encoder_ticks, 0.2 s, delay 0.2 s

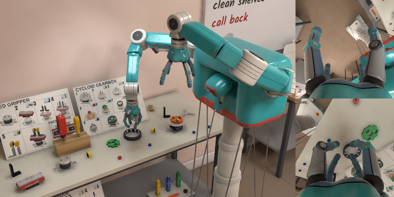R joints 70 73 -106 110 -103 49 -34, 368 -374 149, 0 0 -100, -3 -100 0, 37, tips 0 -26 123, 25 0 123, 0 25 123, -25 0 123. L joints 111 42 -63 85 -65 109 -16, 409 92 607, 0 0 -100, 0 -100 0, 126, tips 0 73 123, 73 0 123, 0 -73 123, -73 0 123. Torso joints 626. Base. Camera 1129 1103 1151, -45 -77 -45, -86 51 -1
2844,2882,838,3298,878,2607,1666,37,0,-26,123,25,0,123,0,25,123,-25,0,123,3310,2526,1333,3015,1314,3293,1866,126,0,73,123,73,0,123,0,-73,123,-73,0,123,626,0,0,2048

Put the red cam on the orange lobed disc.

2807,2703,872,3062,949,2600,1590,38,0,-26,123,26,0,123,0,26,123,-26,0,123,3310,2526,1332,3014,1314,3293,1866,126,0,73,123,73,0,123,0,-73,123,-73,0,123,626,0,0,2048
